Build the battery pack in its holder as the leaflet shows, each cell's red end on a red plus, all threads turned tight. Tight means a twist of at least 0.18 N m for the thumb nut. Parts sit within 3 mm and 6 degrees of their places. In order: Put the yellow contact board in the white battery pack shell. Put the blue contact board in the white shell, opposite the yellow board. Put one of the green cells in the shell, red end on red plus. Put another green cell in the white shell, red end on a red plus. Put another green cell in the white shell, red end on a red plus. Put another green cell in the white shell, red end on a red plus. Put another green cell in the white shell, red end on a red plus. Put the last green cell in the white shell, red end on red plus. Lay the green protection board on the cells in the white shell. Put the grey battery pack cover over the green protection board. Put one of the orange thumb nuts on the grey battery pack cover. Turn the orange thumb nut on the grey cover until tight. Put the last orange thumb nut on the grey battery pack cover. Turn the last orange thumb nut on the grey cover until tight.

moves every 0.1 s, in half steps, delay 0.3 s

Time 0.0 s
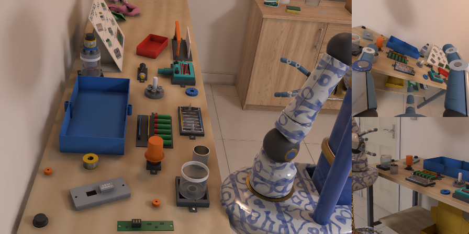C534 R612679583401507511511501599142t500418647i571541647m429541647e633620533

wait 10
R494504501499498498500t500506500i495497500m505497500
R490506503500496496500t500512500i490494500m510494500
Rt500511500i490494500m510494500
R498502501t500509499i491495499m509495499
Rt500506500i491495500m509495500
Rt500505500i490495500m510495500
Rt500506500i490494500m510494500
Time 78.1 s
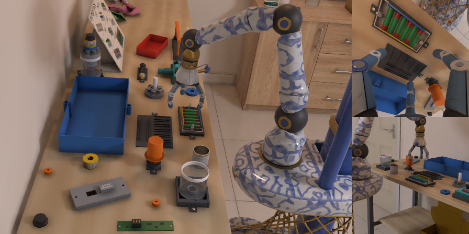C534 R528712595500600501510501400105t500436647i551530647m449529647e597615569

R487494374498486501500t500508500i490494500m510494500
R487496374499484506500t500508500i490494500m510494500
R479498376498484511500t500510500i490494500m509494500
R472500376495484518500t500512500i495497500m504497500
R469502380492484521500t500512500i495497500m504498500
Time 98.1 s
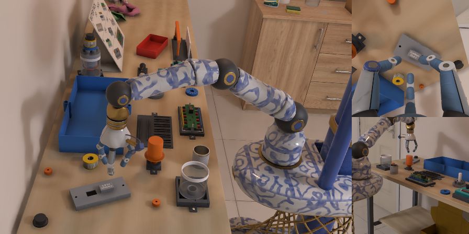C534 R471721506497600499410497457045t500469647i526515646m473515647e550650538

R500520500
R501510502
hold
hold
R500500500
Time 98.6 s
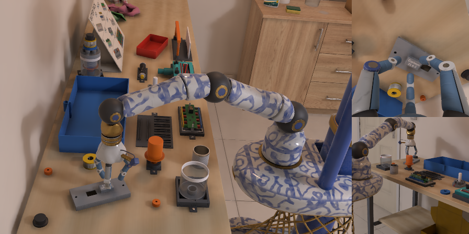C534 R470732504500600500410500457045t500469647i526515646m473515647e545660535

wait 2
R496504500
R489510502
R487520501503500501500
R487526501
R493526500
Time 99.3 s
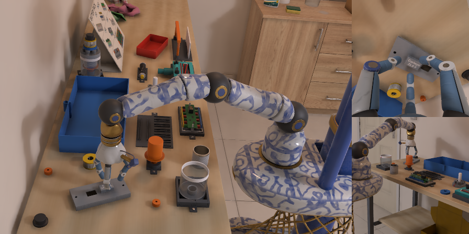C534 R470732505500600499410500457045t500469647i526515646m473515647e545661535

R498522501
R500514500
R500508500
hold
R500500500
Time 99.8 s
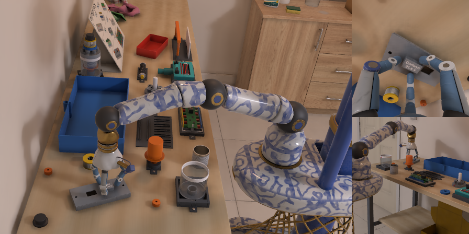C534 R468738505500600501410500457045t500469647i526515646m473515647e543666534

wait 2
Rt500503500i498499500m502499500
Rt500508500i493496500m507496500
Rt500502499i498499499m503499499
Rt500507498i491494497m510494497
Rt500513495i483490492m517490492
Rt500518493i479488489m521488489
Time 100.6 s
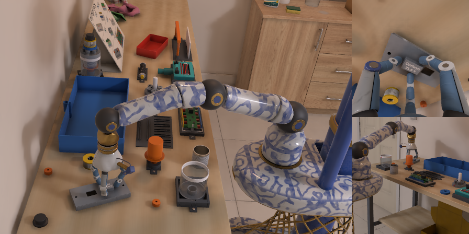C534 R467739505500600501410500457040t500472647i524514646m475514647e543667534

Rt500513495i484492493m515492493
R500496500i485492493m515492493
R500492500m516492492
R500478500i484491492m516491492
R501460502498504501500i483490491m517491491
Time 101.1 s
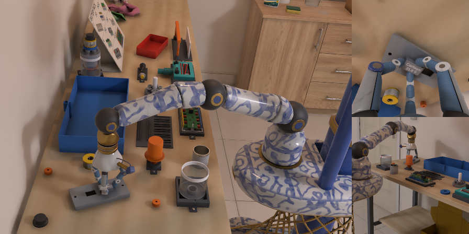C534 R467739505500600501410500457026t500479645i518511645m482510645e543667534

R504432502497512507500t500512494
R506410506496520512500t500513494i482490490m518491490
R512394516489526521500
R520388525486532530500
R531394537484534534500
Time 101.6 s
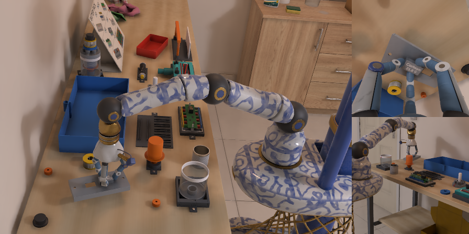C534 R468728505497600499407497463026t500479645i518510645m482510645e544662535

R540408548480534536500
R550430568479536534500
R563448585480538529500
R569470594483540518500
R570488600486542504500
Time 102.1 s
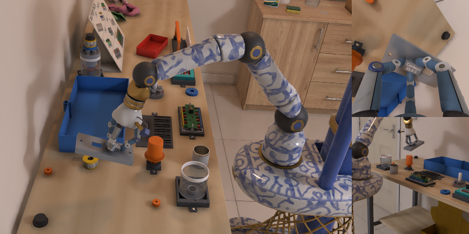C534 R474702514466593490406465494026t500479645i518510645m482510645e567630545

R566498598490544485500
R565500596494544468500
R564500594496544460500
R562500595497546457500
R564498597496546460500
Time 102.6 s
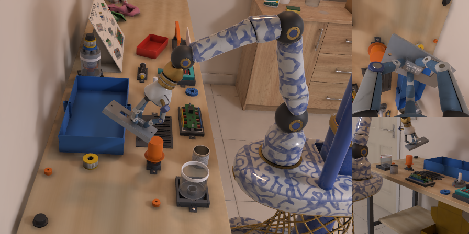C534 R492696539457590494414461534026t500479645i518510645m482510645e595615554

R566500600495548463500
R568500604497548469500
R567500602498548475500
R568500601498546482500
R570502603497546488500
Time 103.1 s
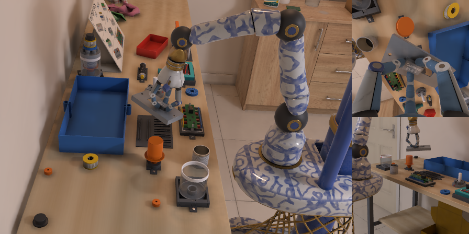C534 R511696565488599500429491570026t500479645i518510645m482510645e597614558

R570510603500544493500
R567526599501542494500i481491490
R558550589501538497500
R550574575502536499500
R535586551502530499500
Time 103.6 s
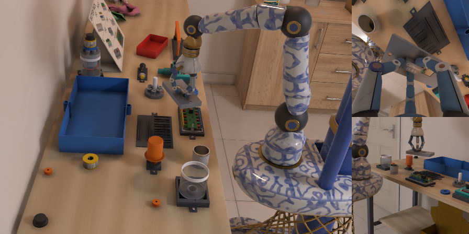C534 R530698592499600500464499593026t500479645i518510645m482510645e602613561

R520586532502526499500
R508572516502518499500
R504552507500512500500
R503532501500506500500
R500520500m519492491
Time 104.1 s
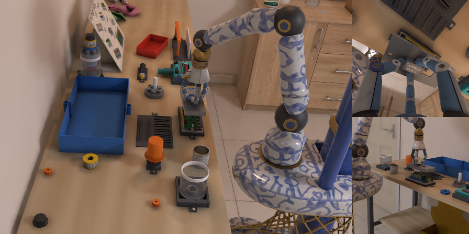C534 R540718607500600500492500600026t500479645i518511645m482510645e599614565

R499510498
R499504498
hold
R500500500
hold
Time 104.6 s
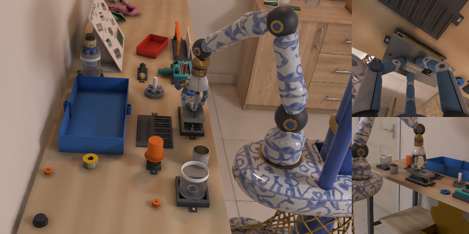C534 R541725607500600500496500600026t500479645i518511645m482511645e594616567

hold
R500500500
R499502498503500501500
R499506498503498501500
R499508498
R498510501
R500512500
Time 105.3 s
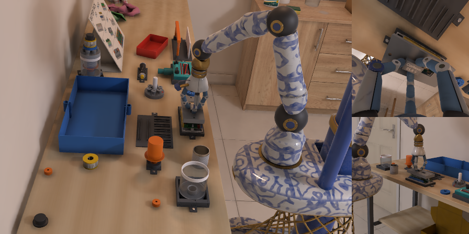C534 R540726607500600501496499600026t500479645i518511645m482511645e594616567

R500512500
R500510500
R500510500
R500510500
R500512500t500512495i480492490m519492490
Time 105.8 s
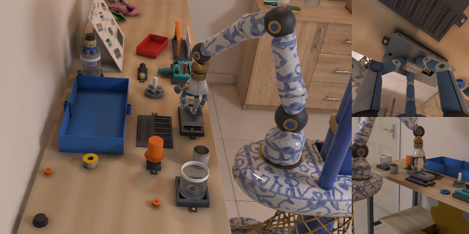C534 R540729607500600501495499600026t500479645i518511645m482511645e592616567

R500512500
R500510500
R500510500
R500510500
R500512500
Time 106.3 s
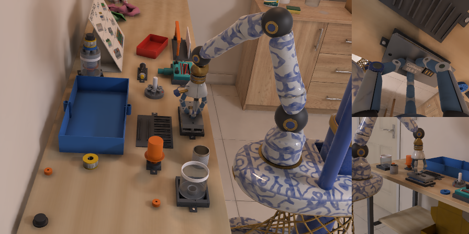C534 R540732607500600501495499600026t500479645i518511645m482511645e590617568

R500510500
R500508500
R500500500
hold
hold
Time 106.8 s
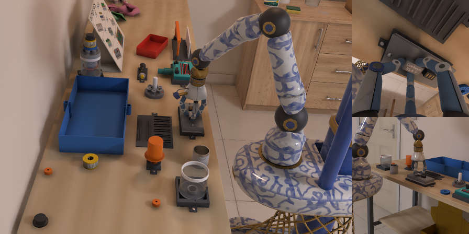C534 R540734607500600501495499600026t500479645i518511645m482511645e588618569

hold
hold
hold
R500498500t500508497i486494494m513495494
Rt500502499i497499499m503499499
R500498500t500499500i501500500m499500500
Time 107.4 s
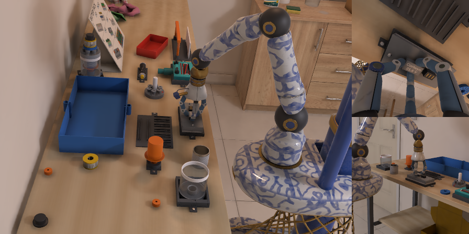C534 R540734607500600501495499600026t500479645i518511645m482511645e589618569

R500496500t500499500i501501500m499500500
R501492502t500498500i501501500m499501500
R501488502t500498500i501501500m499501500
R500474500t500497500i502501500m499501500
R498458497t500498500m499501500
R491438482500494500500t500497500i502501500m497502500
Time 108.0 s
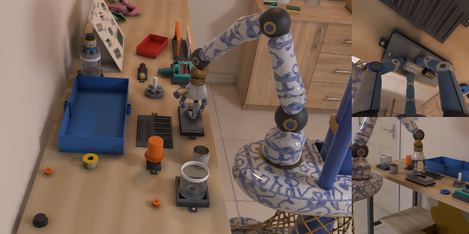C534 R540733607500600501495499600031t500477645i521512646m480512645e589618568

R481426462500488500500t500497501i502501501m497502501
R467430433500482500500i502501501m497501501
R457442406499480498500t500498501i502501501m498501501
R457458390496478498500
R461472382497476499500
